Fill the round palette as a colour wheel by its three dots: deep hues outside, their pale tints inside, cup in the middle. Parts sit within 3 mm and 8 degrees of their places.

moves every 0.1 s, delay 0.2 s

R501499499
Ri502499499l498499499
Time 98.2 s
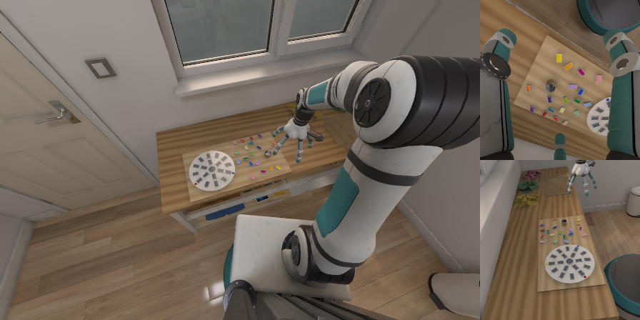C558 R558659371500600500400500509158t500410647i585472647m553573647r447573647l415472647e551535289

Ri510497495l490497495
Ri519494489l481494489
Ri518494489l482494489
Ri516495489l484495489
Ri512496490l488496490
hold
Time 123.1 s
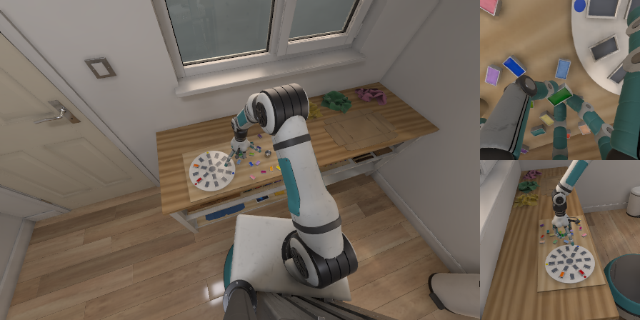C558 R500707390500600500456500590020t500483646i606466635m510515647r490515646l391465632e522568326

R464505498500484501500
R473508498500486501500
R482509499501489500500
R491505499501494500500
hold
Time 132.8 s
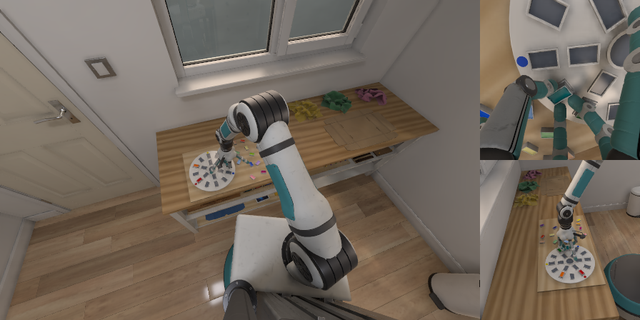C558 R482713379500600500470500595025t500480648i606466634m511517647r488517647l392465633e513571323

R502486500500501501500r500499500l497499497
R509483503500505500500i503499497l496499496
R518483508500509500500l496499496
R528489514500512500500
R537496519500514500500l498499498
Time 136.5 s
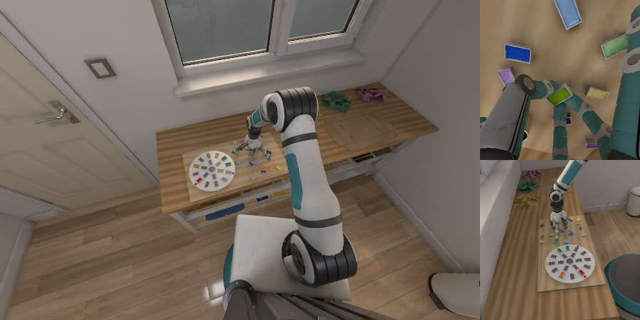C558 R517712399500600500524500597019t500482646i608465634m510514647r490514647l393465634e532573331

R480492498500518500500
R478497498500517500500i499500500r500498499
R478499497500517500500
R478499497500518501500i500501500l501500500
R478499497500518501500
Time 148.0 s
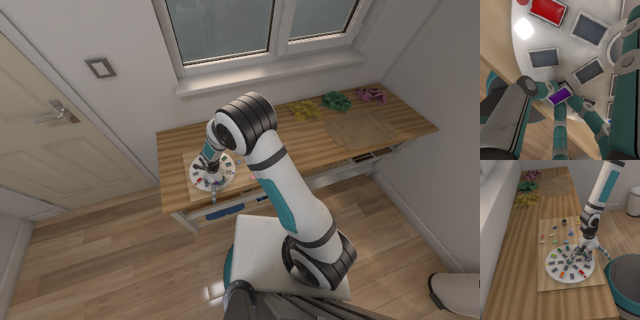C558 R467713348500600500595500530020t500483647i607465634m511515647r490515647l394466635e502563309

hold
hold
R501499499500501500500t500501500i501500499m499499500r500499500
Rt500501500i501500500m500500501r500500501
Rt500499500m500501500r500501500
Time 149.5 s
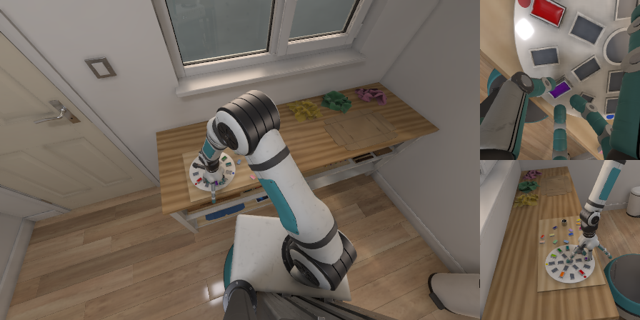C558 R468709348500600500596500530029t500477647i610464632m513518646r486519647l390465632e504561308

R538496510500493500500
R544499512500493500500
R547499513500493500500l498499498
R548499513500493500500
R549499513501493499500
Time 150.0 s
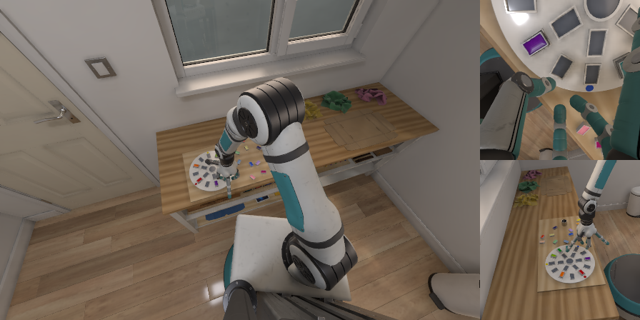C558 R486706354500600500591501541029t500477647i613464629m513518646r487518647l389464631e513555309

R548499513501493499500l499500499
R548499513500493500500
R548499513500493500500
R548499513500493499500
R548499512500493499500
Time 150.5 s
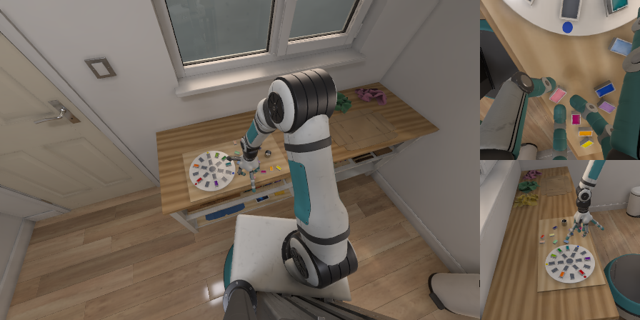C558 R510706360499600500585501552029t500477647i612464629m513518646r487518647l387463629e528554315

R548499512500493499500
R548499513501493500500
R548501513501493500500
R545505512500493499500
R540509511500493499500
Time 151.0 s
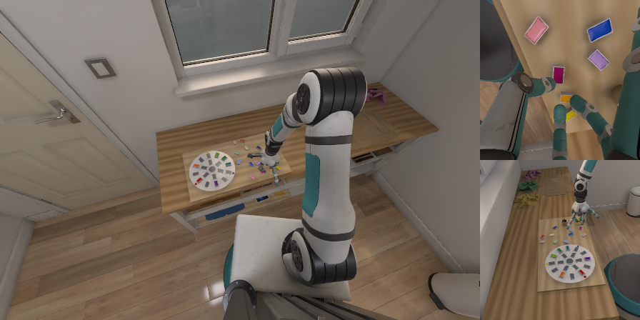C558 R536706368499600500578501563029t500477647i612464629m513518646r487518647l387463629e542554318

R532511509500494499500
R523511505500495500500
R511506502
hold
R500499499501500499500
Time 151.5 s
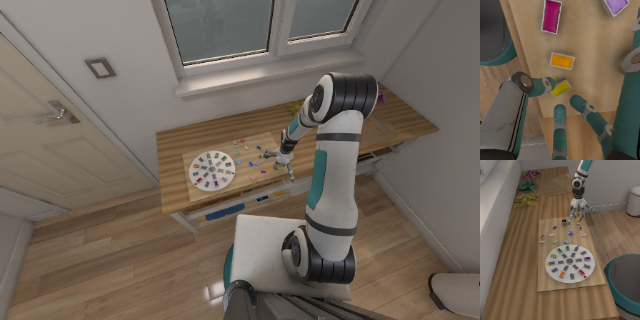C558 R556711373499600499569501572029t500477647i612464630m513518646r486518647l387463629e553559323

hold
hold
R501506500
R501512501500499500500
R501511501
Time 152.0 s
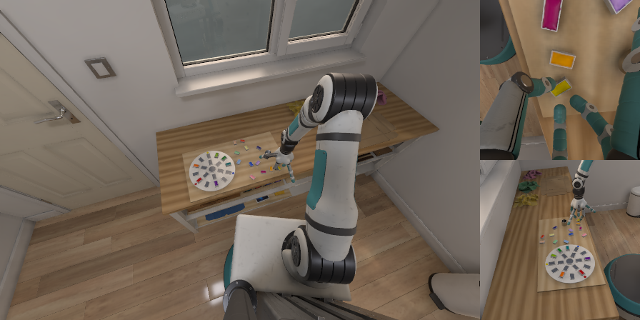C558 R556712374500600500569500573029t500477647i612464630m513518646r487518647l387463629e553560324

R501507499
R501503498
hold
hold
Rt500505499m498498500r502497500
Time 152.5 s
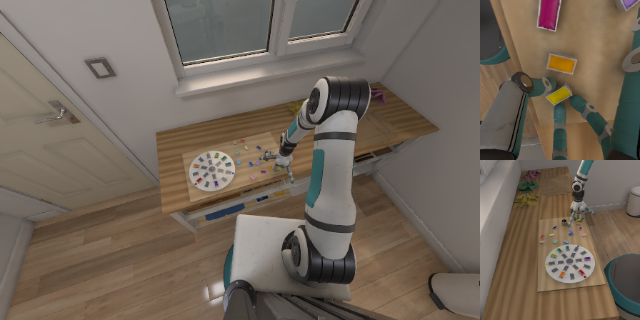C558 R557716374500600500568500573029t500477647i612464630m513518646r487518647l387463629e553563327

Rt500506499m497496500r503496500
Rt500506500
Rt500505500m497496500r503496500
Rt500499500m497496500r503496500
Rt500502498i499500501m499498499r501498499l502501502
R501496499i497501502l504501503
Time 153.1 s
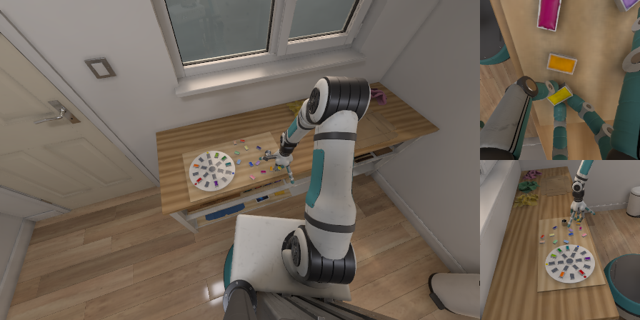C558 R557716374500600500568500573020t500483647i612464630m510515647r489515647l387463629e553563327

R501490499t500506498m500498499r501498499l504501504
R496484500500501500500t500505499i497501502l504501504
R487480502500503500500t500504499i497501503l504501503
R476480504500504500500i498501502l501501501
R466484506500505500500i497501503m499497498
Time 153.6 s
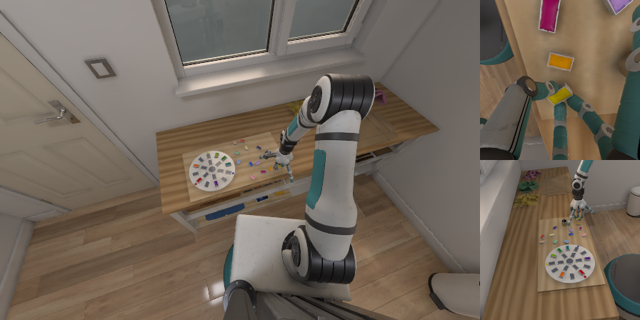C558 R555711374500600500569500572019t500483647i609465632m510515647r490515647l391464633e552561325

R458490508500506501500r500497498l501500501
R453495509500507501500
R452498508500507500500m500497499l501500501
R451499509500506500500
R451499509500506501500l498500498
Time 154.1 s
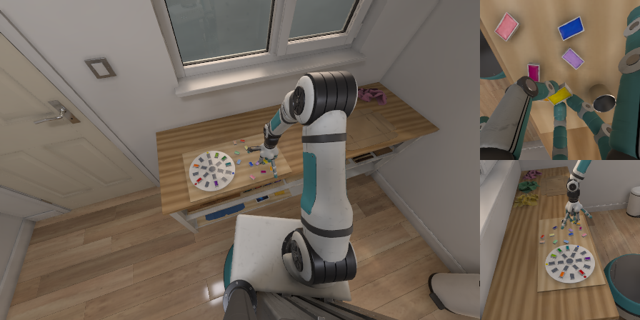C558 R536706378500600500576500565019t500483647i606466635m510514646r490514647l393465635e542558322

R451499508500506501500
R451499508501506501500
R451499509501506501500
R451499509500506500500
R451499508500506500500
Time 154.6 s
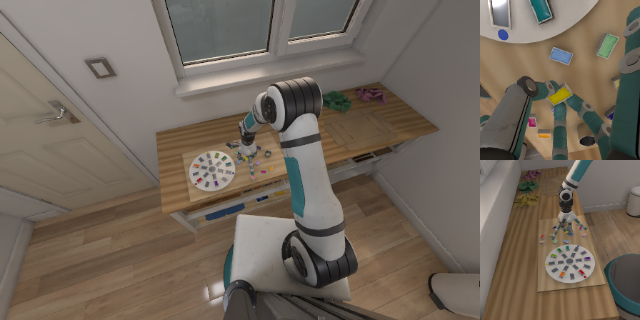C558 R506706384500600500584500554019t500483647i606466635m510514647r490514646l396466637e528563323

R452499508500507501500
R452499509500507501500
R451499509501506501500
R451499509501506501500
R453500508500506500500
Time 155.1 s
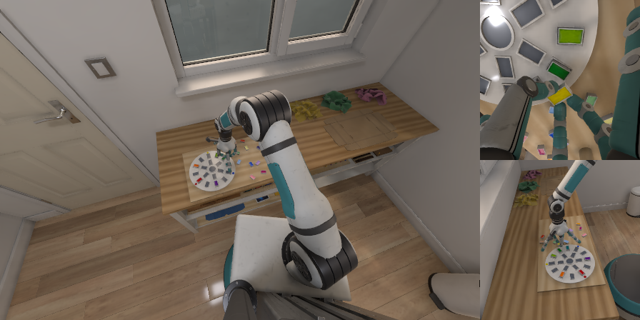C558 R481706389501600499590500544019t500483647i606466635m510514647r490514646l396466637e514571324

R456503508500506500500
R463506506501506501500
R474509504501505501500
R485507502500503501500
R494503501
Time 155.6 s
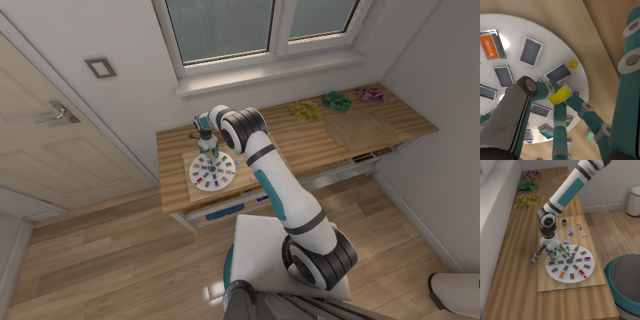C558 R455708394501600500595499533019t500483647i606466635m510514647r490514646l396466637e503585325

hold
hold
hold
hold
R501502499
R501505499
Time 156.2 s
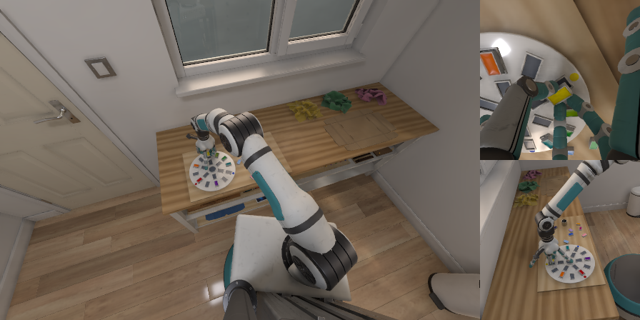C558 R452710394500600500595500531019t500483647i606466635m510514647r490514646l396466637e501589325

R501506499
R501504499
R501502499
R501501499
hold
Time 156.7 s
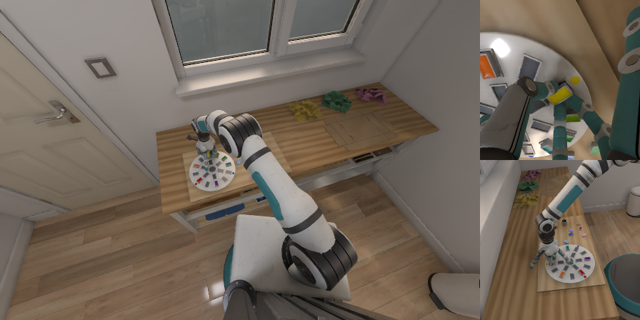C558 R452713394500600499595500531019t500483647i606466635m510514647r490514646l396466637e500591326

hold
Rr500498500l496498497
R500499499500499500500t500501500m500499500r500499500l498499499
Rt500499500m500501500r500501500l499500500
Rm501501500l501501501
Rr499501500
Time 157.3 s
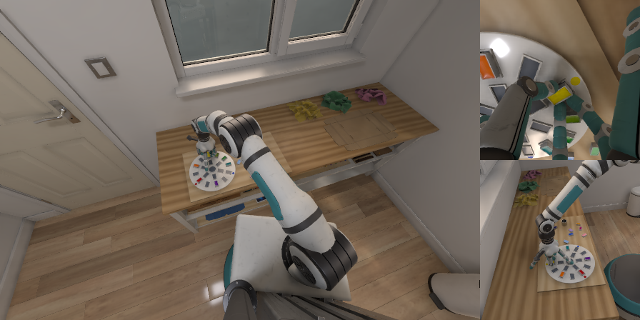C558 R452713394500600500595500532020t500482647i606466635m510514647r489515647l395466636e500591326

Rt500499500m502501500r499501500
Rt500497500m503503501r498502500
R501497499t500496500m504505501r497503500
R501491499r498502500
R502486499i503499497m501502500l496498497
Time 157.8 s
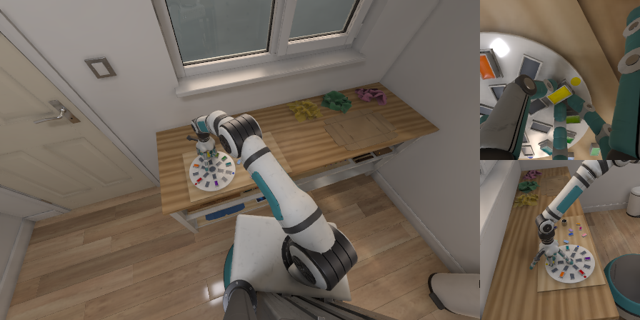C558 R452713394500600500595500532024t500480647i606466635m512516647r488516647l396467637e500592326

R510482496500495500500i505498496l494498495
R519483493500489500500t500500499i506498495l495498496
R530488490500485500500m500499500
R539496486500482500500i502499498l496498496
R545499485500481500500
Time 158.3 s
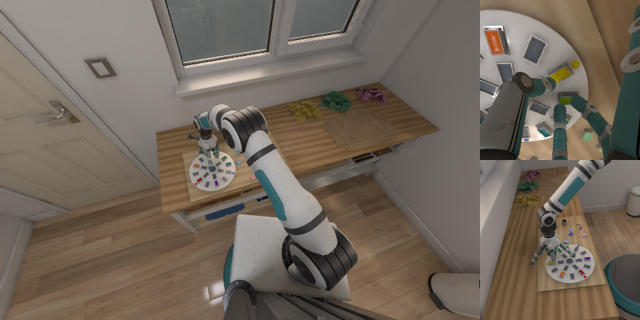C558 R458706393500600500591500542029t500477647i611464631m514519647r487518647l391465633e503584324

R548499484500481500500l497499497
R550498483500481500500i501500499
R550498483500481500500i502500498
R549499483500481499500l499500499
R549499483500481499500i503499497
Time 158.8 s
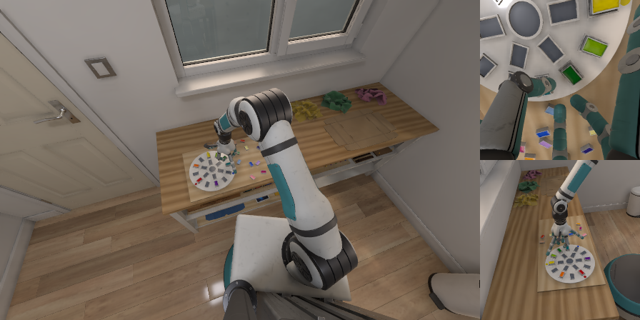C558 R483706384499600500570500572029t500478646i611464631m514518647r487518647l388464630e514569322

R550499483500481500500
R550499483500481500500
R549499483500480499500
R549500484500480499500
R547505484500481500500
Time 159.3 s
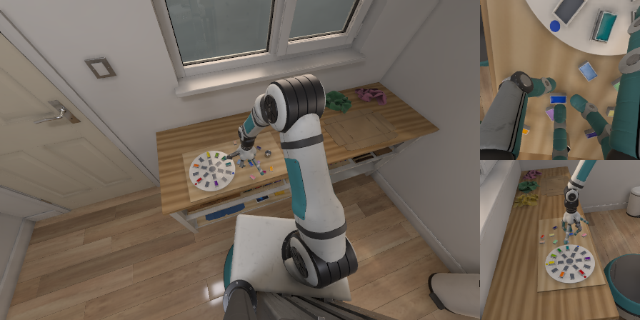C558 R510706375499600500539500592029t500478646i612464630m514518647r487518647l387463629e527560320

R542510485499482500500
R532512488499484499500
R522511492500487499500
R512506496500493499500
R504501498500498500500
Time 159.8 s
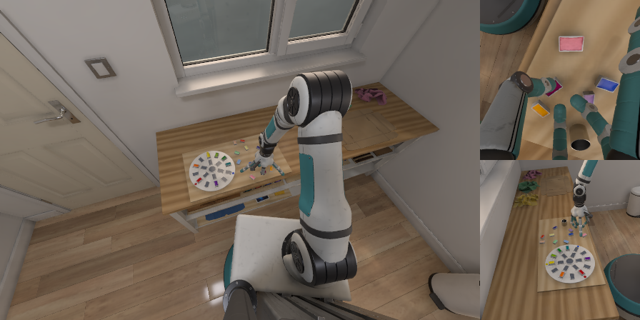C558 R531710368500600500506500600029t500478646i612464630m514518647r487518647l387463629e538557321

R501499499
hold
R501500500
R500506499
R501511499
R501511499
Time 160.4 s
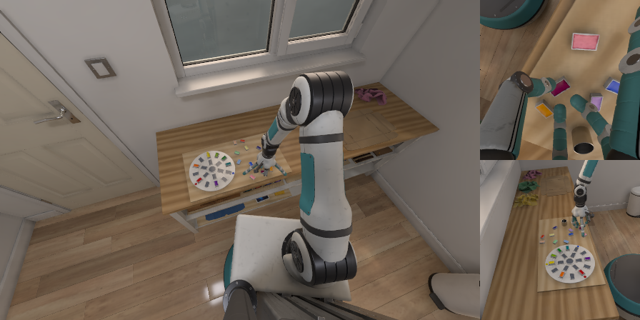C558 R533712368500600500502501600029t500478646i612464630m514518647r487518647l387463629e540558322

R501507500501499500500
R500503499
R500500498500500500500
R501499499
hold
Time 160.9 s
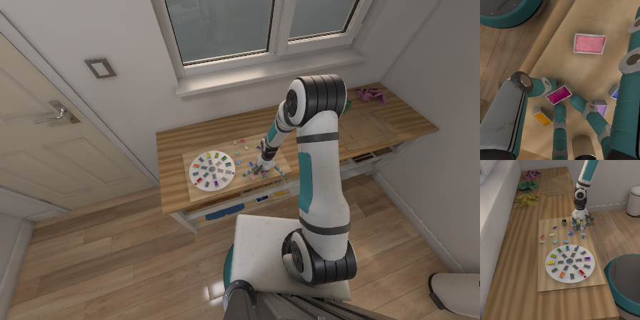C558 R533716368500600500501500600029t500478646i612464630m514518647r487518647l387463629e539561325

hold
hold
Rt500503500i501500499m497497500r502497500
Rt500505500m496495500r503496500
Rr503496500
Rt500505500m496495499r503495499
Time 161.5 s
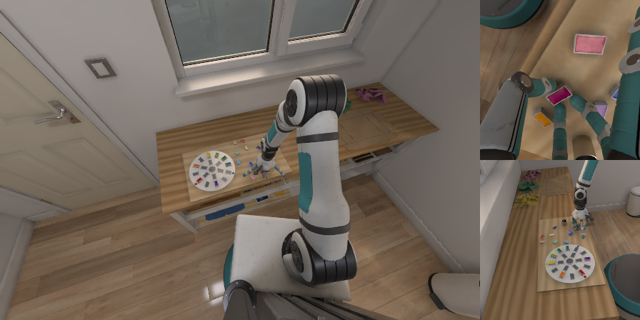C558 R533716368500600500502500600026t500479646i612464630m513517647r488517647l387463629e539561325

Rt500501500m499498499r501499499
Rt500502499i500500499m499498499r501498499l502501502
R501496499t500502498i499500500r501499499l504501504
R501490499t500504498i499500501m499497499r501498499l505501504
R497484498500497500500l505501504
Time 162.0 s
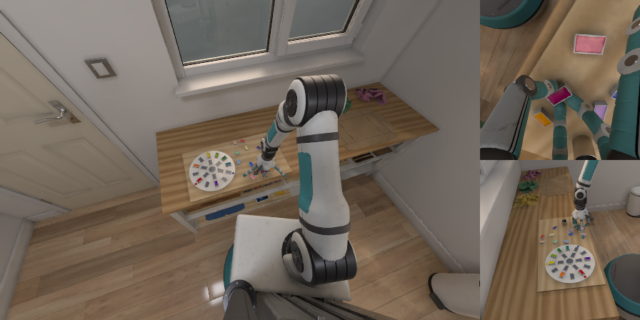C558 R533716368500600500502500600019t500482647i610465632m510514647r490514647l388464630e539561325

R489480496500492500500t500503499l502501502
R480480494500487500500i501500499l502501502
R471483492500483500500
R464489490500481500500l501500500
R461495489500481500500i499500501
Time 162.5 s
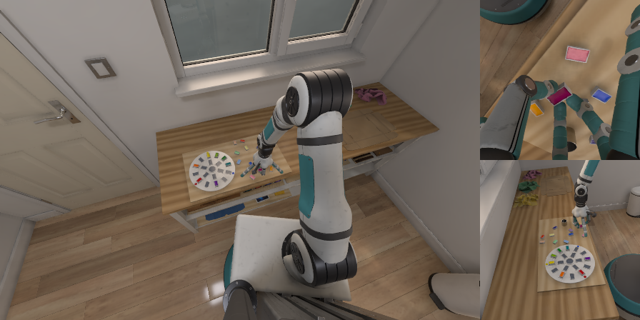C558 R528708366500600500490500600019t500482647i609465633m510514647r490514647l392465634e537556319

R459498489500481501500i498500502l501500500
R458499489500481501500
R459499488500481500500i500500499
R459499488500481500500
R458500488500481501500i501500499r500498500
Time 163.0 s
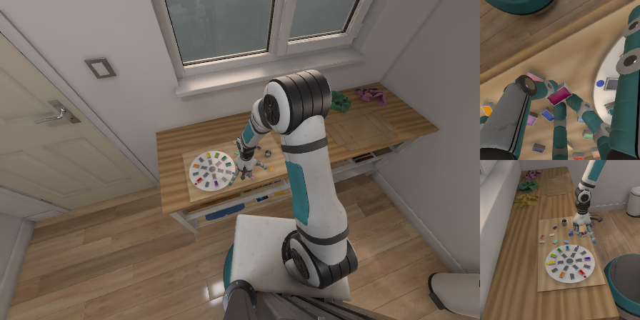C558 R507706361500600500455500589019t500482647i607465634m510514647r490514647l394465635e525554314

R458500488500481501500i499501501
R459499488500481501500
R459498488500481501500
R459499489500481500500
R459499489500481500500
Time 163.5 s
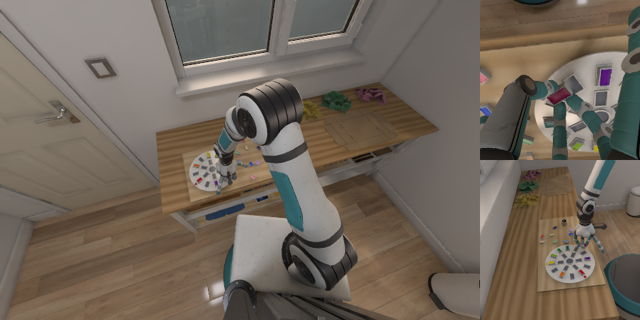C558 R481706354500600500423500564019t500482647i606466635m510514647r490514647l395466635e513556310

R460500489500481501500
R462503489499481501500
R469507490500482500500
R477509493500485500500
R487507496500490501500
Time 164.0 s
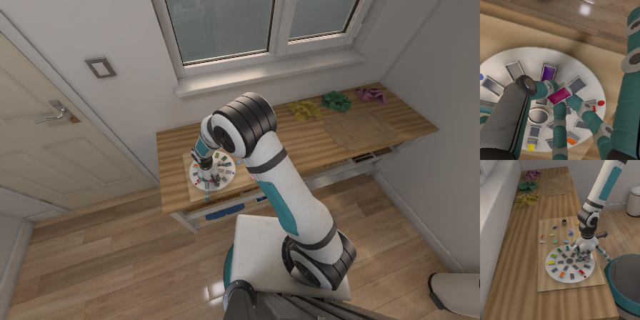C558 R459707349500600500405501532019t500482647i606466635m510514647r490514647l395466635e502561306

R496503498
hold
R501499499
hold
R500501499
R501504499500501500500
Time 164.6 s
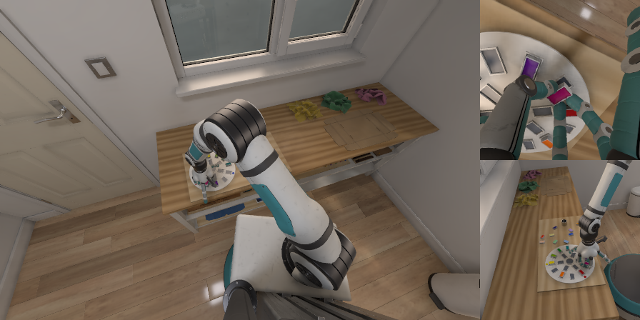C558 R454710347500600500402500521019t500482647i606466635m510514647r490514647l395466635e497564306

R501505499
R501505499
R501504499
R500502499
R500500500
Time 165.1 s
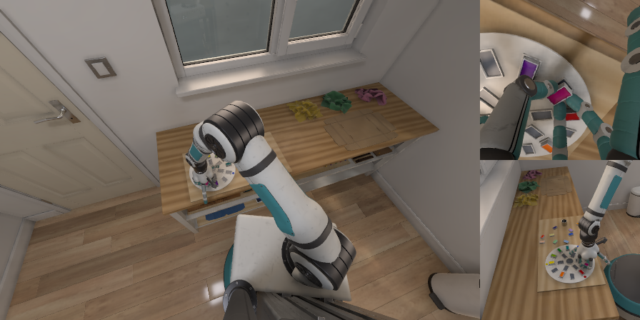C558 R454712347500600500402500521019t500482647i606466635m510514647r490514647l395466635e496566307

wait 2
R501500499
hold
Rt500502499m500499499
R501500499500501500500t500501500m500500501r501500500
Rt500499500m500501500r500501500
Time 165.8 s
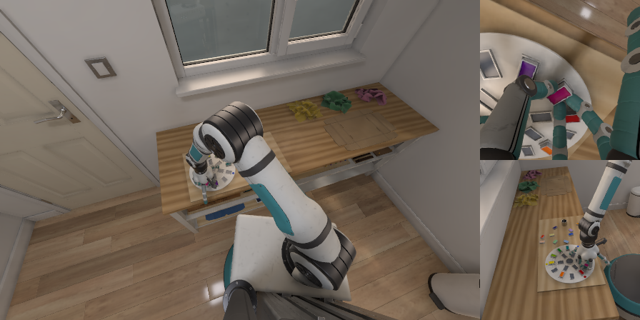C558 R454713347500600500402500521018t500482647i606466635m510513647r490514647l395466635e496567307

Rm501501500r499501500
Rt500499500m501502500r499501500
Rt500499499m502502500r498502500
R501499499t500495499m504505500r496505500
R501498499m503504500r495506500
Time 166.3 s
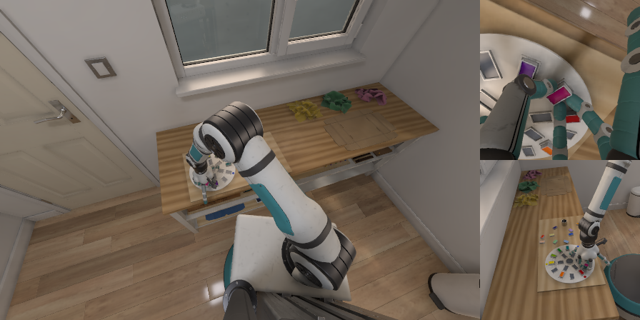C558 R454713347500600500403500522020t500480647i606466635m510514647r490514647l395466635e496567307

R501494499t500498500i501500499l499500499
R501489499i504499497r499502500l496499497
R505484501i505498496r501500500l495498496
R513482502500499500500t500501500i505498496r501499500
R524486505500498500500i503498497r501499500l496499497
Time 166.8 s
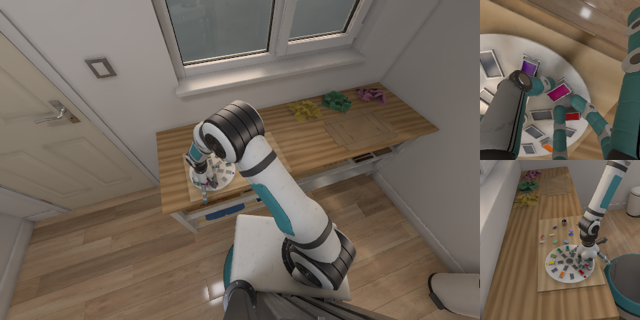C558 R454712347500600500403500522031t500476646i606466635m513518647r485519646l394466635e497565306

R534493509500498500500
R542498511500498500500l498500498
R547499512500498500500i501500499l499500499
R549499512500498500500
R549499512500497500500
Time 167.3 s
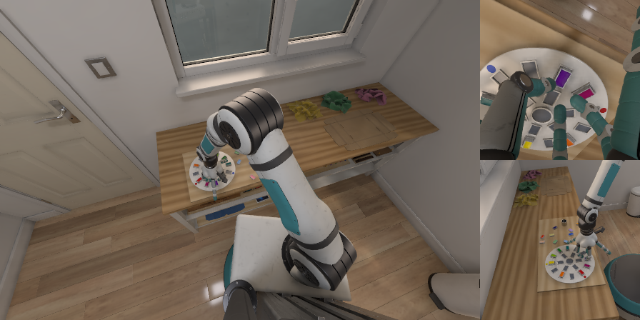C558 R468706351500600500402500519030t500477646i612463630m513518647r487519646l388464630e506559307

R549499512500497499500
R549499513501498499500
R549499513501498500500
R550499512500498499500
R549499512500498499500
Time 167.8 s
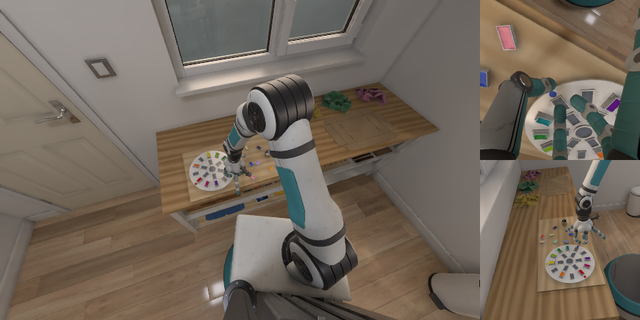C558 R495706359500600500401500515029t500477646i613463629m513518647r487519646l387464629e519555313

R549499512500497500500
R549499512500497500500
R549500513501498499500
R547503512501498499500
R544507511500498499500
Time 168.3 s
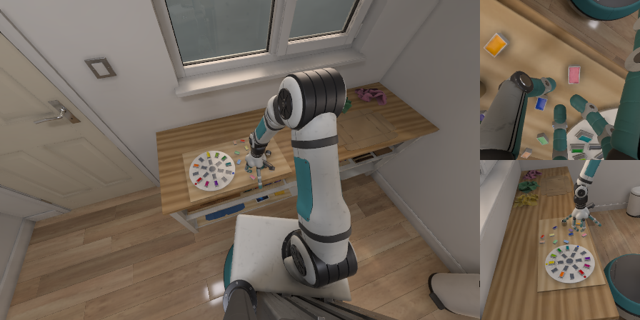C558 R522706366499600499400499510029t500477646i613463629m513518647r487519646l387464629e534554317

R537510509500498499500
R528511507500498500500
R517509503
R507504501
hold
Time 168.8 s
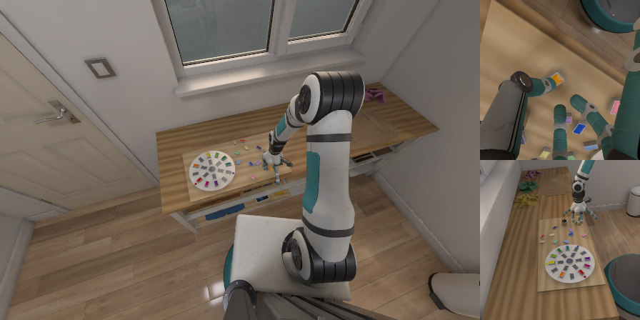C558 R543710372500600499400500506029t500477646i613463629m513518647r487519646l387464629e545558323

hold
R500505499501499500500
R501512500
R501511500
R500507499
